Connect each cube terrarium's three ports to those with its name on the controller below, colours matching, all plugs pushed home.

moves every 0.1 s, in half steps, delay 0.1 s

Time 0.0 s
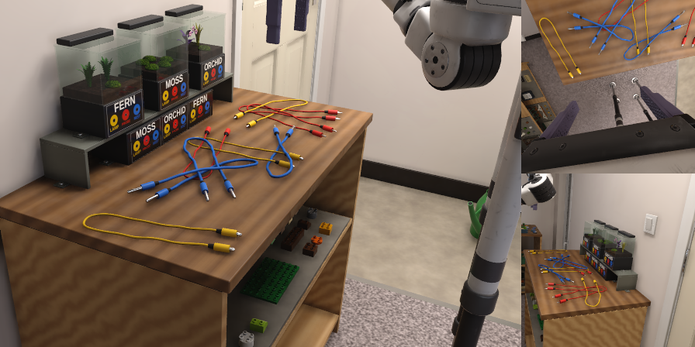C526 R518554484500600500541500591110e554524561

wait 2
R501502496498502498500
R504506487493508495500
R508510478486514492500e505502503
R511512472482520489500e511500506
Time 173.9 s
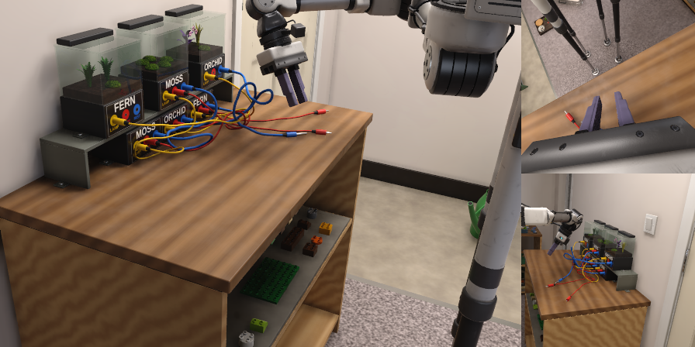C526 R531604544540586469439500421024e596548578

R507536572500434502500e477476494
R498548571500438502500e478506502
R489560567500444502500e475530506
R485570555500458500500e473534507
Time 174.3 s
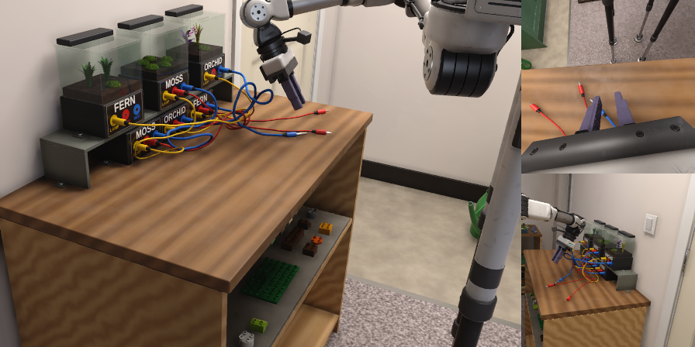C526 R533611559548587490480500402024e592542577

R485570539500472500500
R490560522500486502500
R494544511500494502500
R497524505
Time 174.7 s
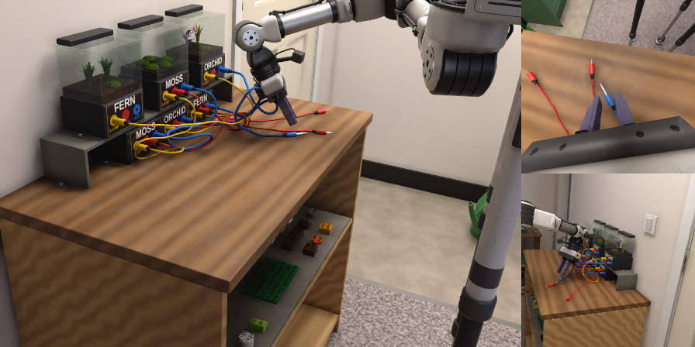C526 R530625567549587500502499400024e587549578

hold
hold
hold
hold
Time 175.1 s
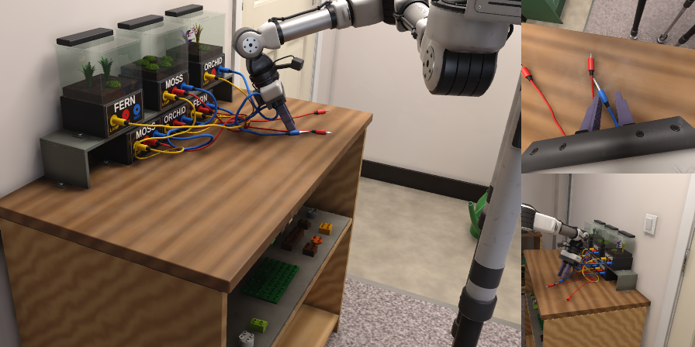C526 R530628568549587501503500400024e587551578

R503504508501504504510
R505506515501506508500
R507510519501506508500
R504514513
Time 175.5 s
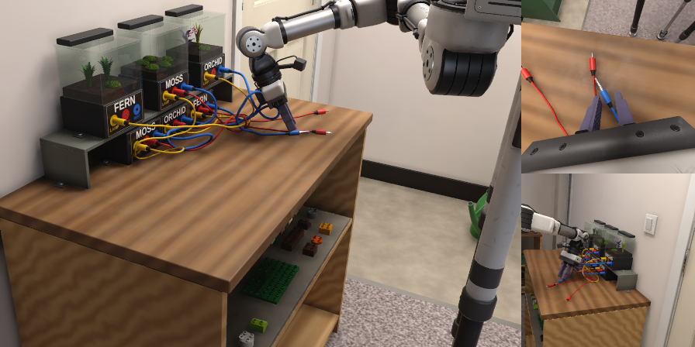C526 R530628570546589500500500400024e589551578

R504518510
R501516506
hold
hold
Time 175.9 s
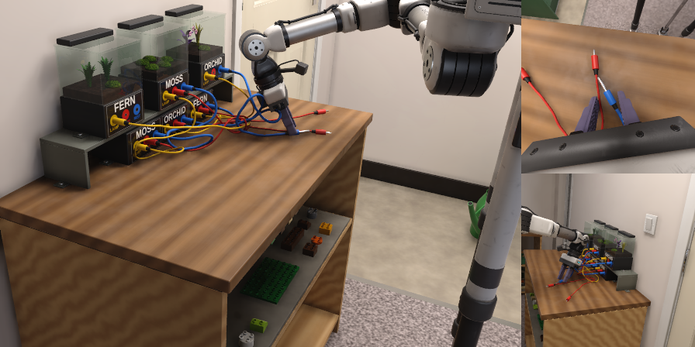C526 R531631572545589500499500400034e591553579

hold
R500496498500500498500
R499494496499500496485
R497494494
R497498494e487492498
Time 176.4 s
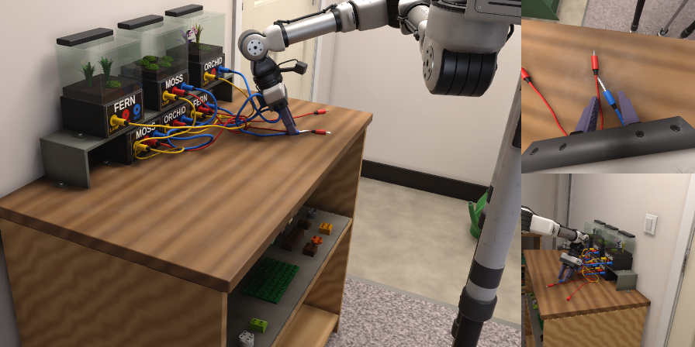C526 R531631571546589500500500400032e590553579

R499500496
hold
R500506498
R500510500
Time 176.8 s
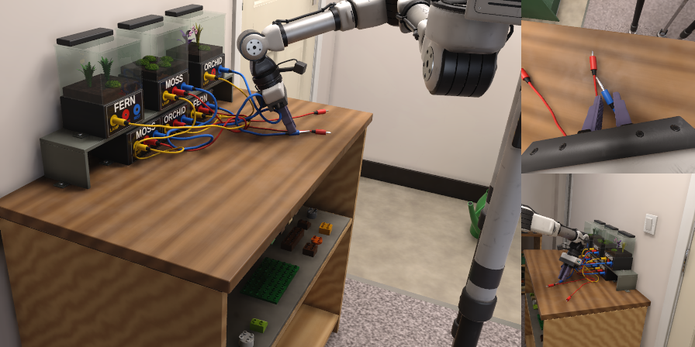C526 R530631571546589500499500400019e589552578

R500508500500500498481
hold
hold
hold
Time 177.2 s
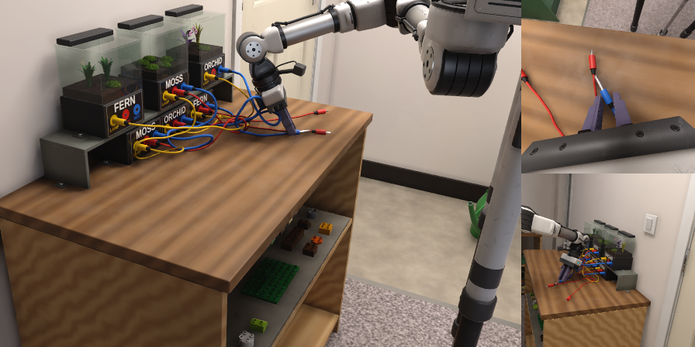C526 R530632570547588499499500400019e589553578

hold
hold
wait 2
R500480500
R502456500
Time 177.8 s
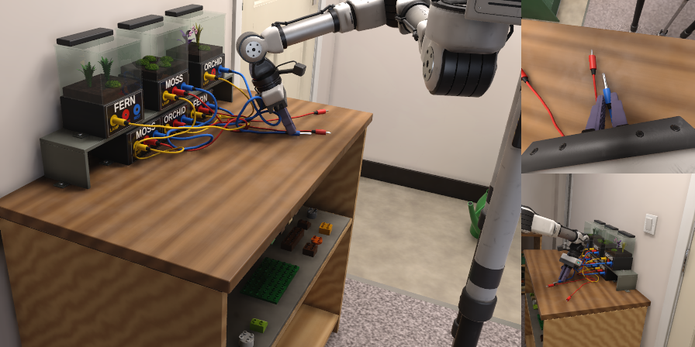C526 R530632570547588500500500400012e589553578

R509422494500502500500
R521408482500506500500e531444491
R536428453500518500500e541450491
R543464423500536500500e543472492
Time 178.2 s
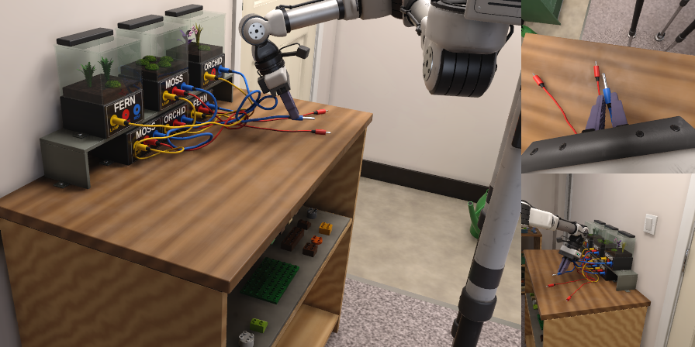C526 R532619569546589499498500400012e592546577

R529494410500552498500e532496498
R507504413500564498500e516502499
R490508419498572498500e508506501
R483508424498574500500e514506500
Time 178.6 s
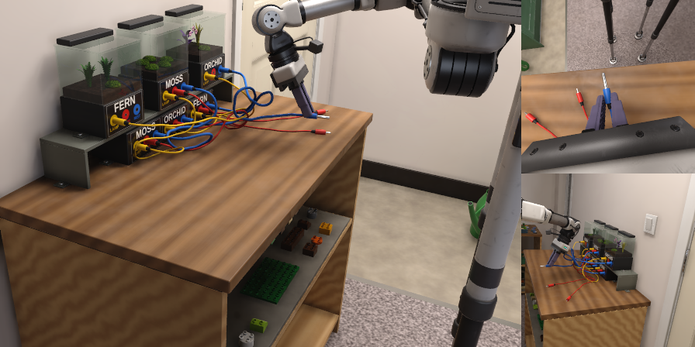C526 R538614553544588485467501406012e599542577

R475504429500574500500e514502500
R470502432500574500500e516502499
R464500435500576500500e516496497
R459498438498576500500e518494497
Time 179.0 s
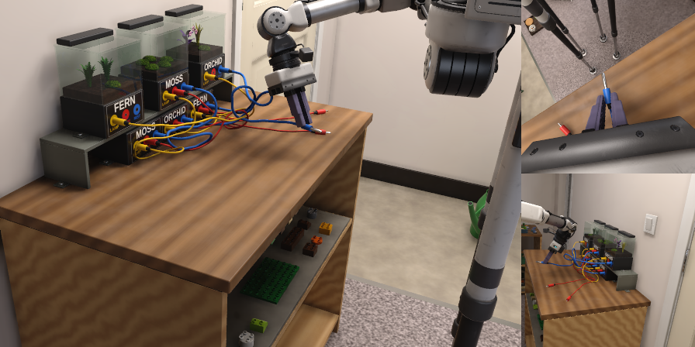C526 R534615539532588465425501434012e601543577

R452494446500574500500e513488496
R448492448500574500500e509482494
R445488453500574500500e509474492
R444486457500576502500e509486494
